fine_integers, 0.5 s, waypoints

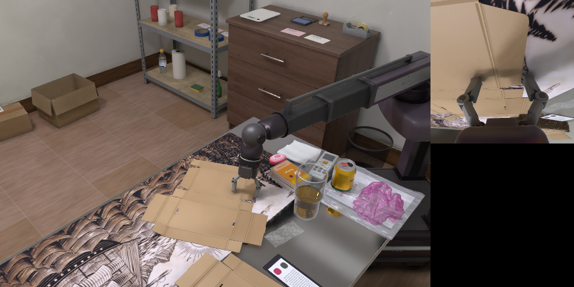R 743 499 9, 11 22 -97, -95 32 -3, 61. Camera 838 1414 844, 0 -82 -58, -100 0 0
74339,49900,940,-17084,23691,1666,6098

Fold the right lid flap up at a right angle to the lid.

74490,49605,958,-17254,24067,2136,4588
